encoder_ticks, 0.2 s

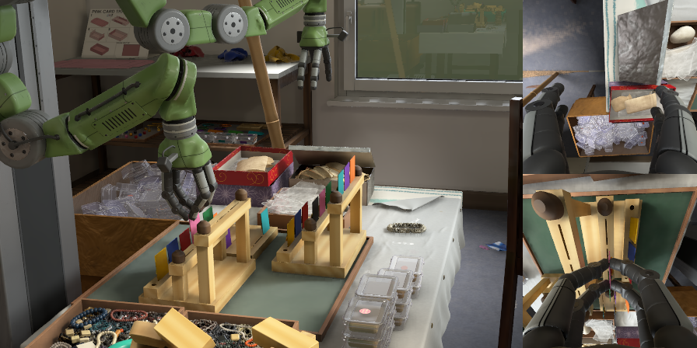R joints -11 -29 44 102 125 151 -51, 373 -111 172, 4 13 -99, -100 -3 -4, 0, tips 18 -7 146, 18 6 147, -18 7 146, -18 -6 146. L joints 57 32 47 33 122 145 155, 383 668 294, 0 0 -100, 0 -100 0, 126, tips 18 74 147, 18 -74 147, -18 -74 147, -18 74 147. Torso joints 745. Base. Camera 980 -1340 621, -34 90 -27, 94 35 -3
1927,1723,2551,3208,3470,3765,1473,0,18,-7,146,18,6,147,-18,7,146,-18,-6,146,2700,2408,2582,2420,3441,3694,3814,126,18,74,147,18,-74,147,-18,-74,147,-18,74,147,745,0,0,2048

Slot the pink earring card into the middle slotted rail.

1917,1733,2552,3195,3462,3762,1474,1,18,5,141,18,-11,139,-18,-8,139,-18,9,139,2699,2408,2581,2420,3441,3694,3814,126,18,74,147,18,-74,147,-18,-74,147,-18,74,147,745,0,0,2048
